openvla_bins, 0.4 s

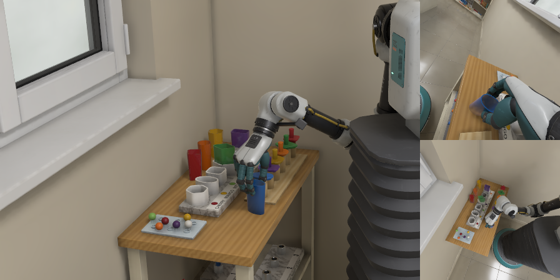R 119 124 1798, 5 94 34, -69 28 -67, 28, tips 15 25 124, 24 68 126, 6 68 125, -10 40 64, -21 39 57. Base. Camera 809, -5 -94 -34

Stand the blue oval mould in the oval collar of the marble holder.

127 120 125 128 128 128 35 128 128 128 128 128 128 128 128 128 128 128 125 129 128 126 128 128 128
